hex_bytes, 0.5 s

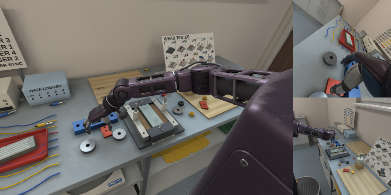R -149 471 388, 0 100 1, -98 0 -19, 65, tips 13 0 104, 20 78 105, 5 78 105, -8 33 56, -18 33 49. Base. Camera 514, 4 61 79, 100 -7 0

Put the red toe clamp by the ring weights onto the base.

7337278927FE80C49430C800800800800800800800800800800800800800800800800800800
